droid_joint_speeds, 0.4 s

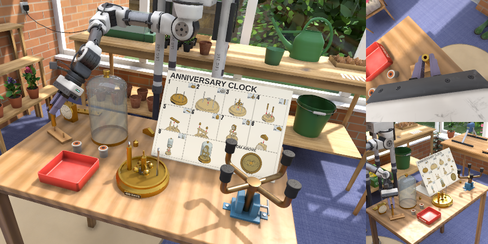R joints 94 93 -106 115 41 -51 -108, 721 -348 101, 61 -35 -71, -49 -87 1, 14. Torso joints 653. Base. Camera 1423 265 567, -85 -17 -50, -24 97 9

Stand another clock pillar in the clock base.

[-0.22, 0.29, 0.18, -0.12, 0.59, 0.16, -0.42, 1.00, 0.000, 0.000, 0.000, 0.000]
